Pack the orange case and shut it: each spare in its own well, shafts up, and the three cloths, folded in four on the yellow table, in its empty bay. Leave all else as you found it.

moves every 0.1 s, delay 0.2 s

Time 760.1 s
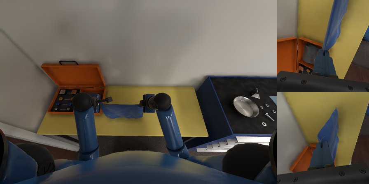C557 R507658331466587537501539408003e555654251 L445658331500592539501539408002e449654245 E500557

hold
B497500500
B487500500
B472500500
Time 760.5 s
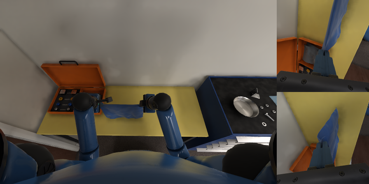C557 R507658331466587537501539408003e555654251 L445658331500592539501539408002e449654245 E500557

B459500500
B449500500
B444500501
B445500501
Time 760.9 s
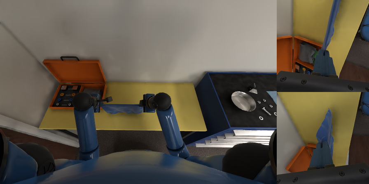C558 R507659330466587536501539408003e555653252 L445659330500592538501538408002e449653246 E500557

B451500500
B461500500
B475500500
B489500500
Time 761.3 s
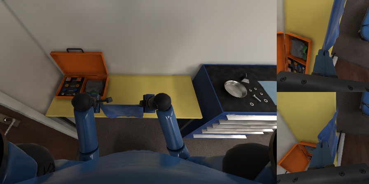C557 R507658332466586537501540408003e555654255 L445658332500592540501540408002e449654249 E500557

hold
hold
hold
hold
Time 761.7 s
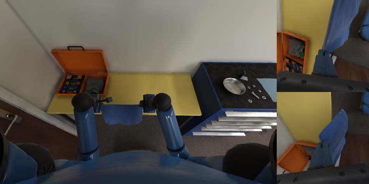C557 R507658331466587537501539408003e555654251 L445658331500592539501539408002e449654245 E500557

hold
hold
hold
hold
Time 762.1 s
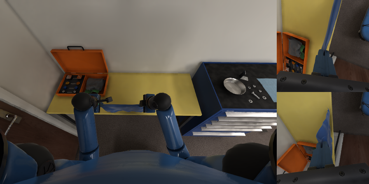C557 R507658331466587537501539408003e555654251 L445658331500592539501539408002e449654245 E500557

hold
hold
hold
hold
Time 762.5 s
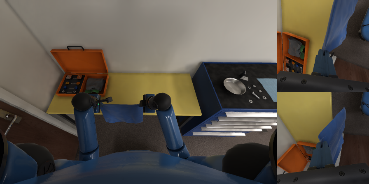C558 R507658331466587536501539408003e555654250 L445658331500592539501539408002e449654245 E500557

hold
hold
hold
hold
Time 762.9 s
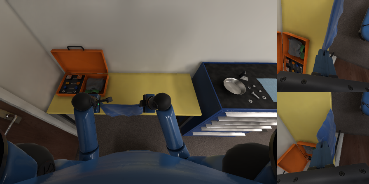C557 R507658331466587537501539408003e555654251 L445658331500592539501539408002e449654245 E500557

hold
hold
hold
hold
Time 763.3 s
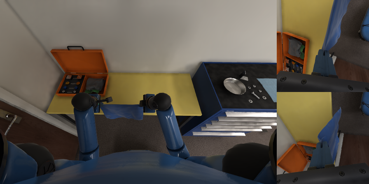C557 R507658331466587537501539408003e555654251 L445658331500592539501539408002e449654245 E500557

hold
hold
hold
hold
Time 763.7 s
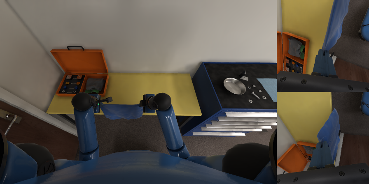C557 R507658331466587537501539408003e555654251 L445658331500592539501539408002e449654245 E500557

hold
hold
hold
hold
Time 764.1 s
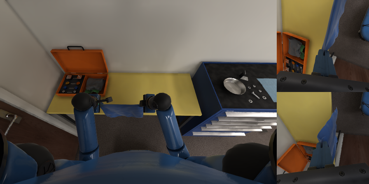C557 R507658331466587537501539408003e555654251 L445658331500592539501539408002e449654245 E500557

hold
hold
hold
hold
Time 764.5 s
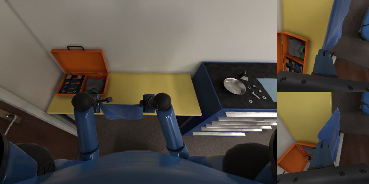C557 R507658331466587537501539408003e555654251 L445658331500592539501539408002e449654245 E500557

hold
hold
hold
hold
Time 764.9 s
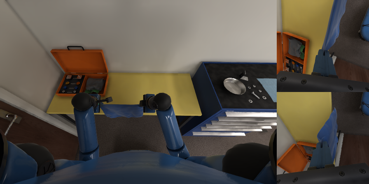C557 R507658331466587537501539408003e555654251 L445658331500592539501539408002e449654245 E500557

hold
hold
hold
hold
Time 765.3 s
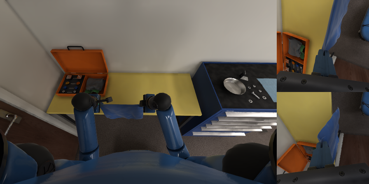C557 R507658331466587537501539408003e555654251 L445658331500592539501539408002e449654245 E500557

hold
hold
hold
hold
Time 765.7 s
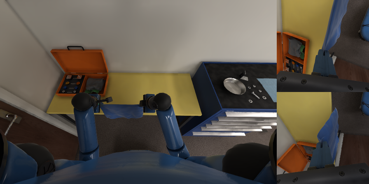C557 R507658331466587537501539408003e555654251 L445658331500592539501539408002e449654245 E500557

hold
hold
hold
hold
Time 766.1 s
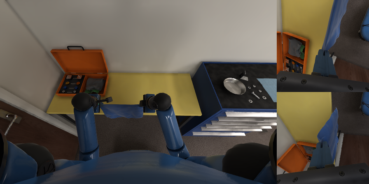C557 R507658331466587537501539408003e555654251 L445658331500592539501539408002e449654245 E500557

hold
R500506499499500500500 L500506500499500500500
R500513499498500500500 L500513499498500500500
R500518499497500499500 L500518499498500500500
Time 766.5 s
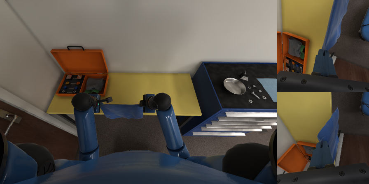C557 R507658331466587537501539408003e555654251 L445658331500592539501539408002e449654245 E500557

R500521499497500499500 L500521499497500500500
R500523499497501499500 L500523499497500500500
R501524500496501499500 L500524500497500500500
R501523501496500499500 L500524501496500500500
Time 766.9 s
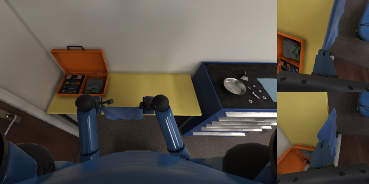C557 R507667331467589532501535406003e556654249 L445667330500594535501535406002e449653242 E500557

R500523502495500498500 L500523501495500500500
R500523503494501497500 L500522503495500500500
R500521504495501497500 L500521505495500500500
R500519507495501498500 L500519508495500500500
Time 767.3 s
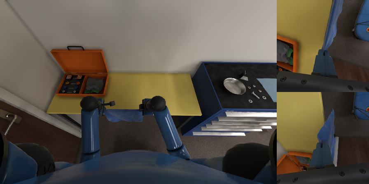C557 R507678331469592526501528404003e556654248 L445678331500596528500528404002e449653241 E500557

R500517511495501498500 L500517511495500500500
R500514515496501497500 L500514514495500500500
R501511518497500496500 L500511517496500500500
R501509520497500497500 L500509520497500500500
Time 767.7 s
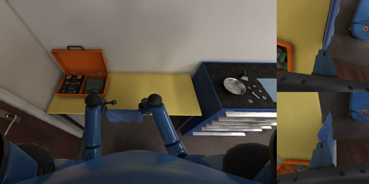C557 R507686335473594519500520402003e554653253 L445686335500598521500521402002e449654246 E500557

R500508520496501497500 L500508521497500500500
R500508520496501497500 L500508521497500500500
R500508521497500497500 L500508521497499500500
R500508521497500496500 L500508521496499500500
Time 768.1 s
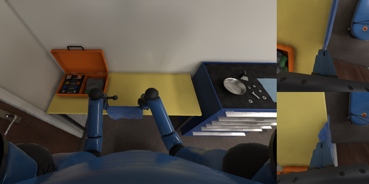C557 R507691344478597514501515401003e550652263 L445691344500599515500515401002e448653256 E500557

R500507521497501496500 L500507521496500499500
R500507522497501497500 L500506521
R500506522498500498500 L500506522498500500500
R500505522500500498500 L500505522
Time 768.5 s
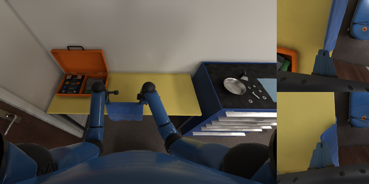C557 R507694352483598510501510401003e546649274 L445694352500599510501510401002e448651268 E500557

R500504522501500498500 L500504523
R500504523501500498500 L500504523501500500500
R500504523 L500504523
R500503524501501499500 L500503523501500500500
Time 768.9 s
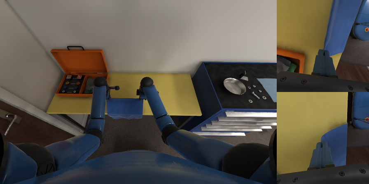C557 R507697364487599508501509400003e543646283 L445697364500600508501508400002e448648278 E500557

R500503524501501498500 L500503523
R500502522 L500503522501500500500
R501502521501500499500 L500502522502500500500
R500502520502500499500 L500501520503500500500
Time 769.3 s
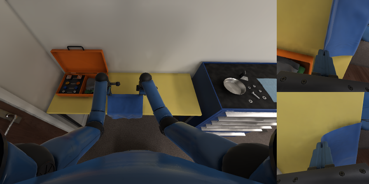C557 R507699374489599509500509400003e541641293 L445699374500600509501509400002e447644288 E500557

R500501519503500500500 L500501518503500500500
R500500518504500500500 L500501517503500500500
R500501517504500500500 L500501518503500500500
R500501518504500500500 L500501518504500500500
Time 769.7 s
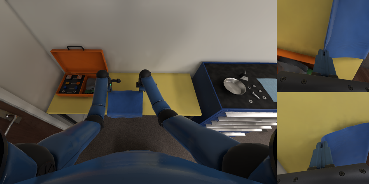C557 R507700383490599512500512401003e539635300 L445700383500599513501513401002e447641295 E500557

R500500518504500500500 L500500518504500500500
R500500518504500500500 L500500518504500500500
R500500518504500500500 L500501517503500500500
R500500515503500500500 L500500515503500500500
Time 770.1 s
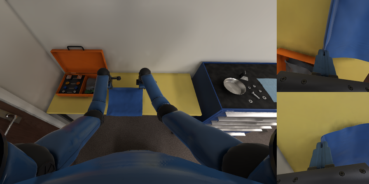C557 R507700391490598518501518402003e538631305 L445700391500598518500518402002e447637300 E500557

R500500511502500500500 L500500512503500500500
R500500506 L500500506
hold
R500499500501500500500
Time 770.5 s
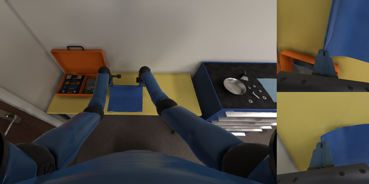C557 R507701397490597521501521402003e537626310 L445701397500598522500522402002e447634305 E500557

hold
L500499500
hold
hold
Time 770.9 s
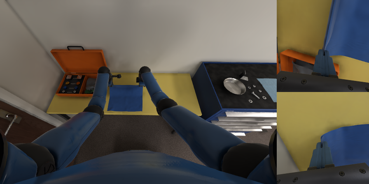C557 R507701398490597522501522402003e537626311 L445701397500597522500522403002e447634305 E500557

hold
hold
R499499494499500499500 L500499494499500500500
R498499488498501498500 L499499487498500500500
R498499482497502497500 L498499482497501500500
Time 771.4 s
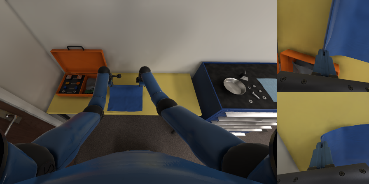C557 R507701398490597522501522402003e537626310 L445701397500598522500522402002e447633305 E500557

R498498479497502496500 L497498480497501500500
R498499478497501495500 L497499478497500500500
R497500479497501496500 L498500478497500500500
R498502480497501497500 L498502479497501500500
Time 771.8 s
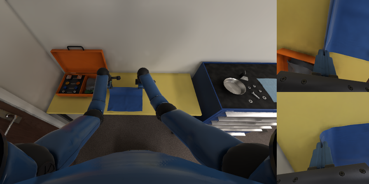C557 R506700391495598518499518402003e536630305 L444700390500598519499519402002e447637300 E500557

R499505480497501498500 L499505480497501500500
R499507480497501499500 L500508481497500501500
R500509480497500500500 L500509481497500501500
R500509481497500500500 L500509481497500500500
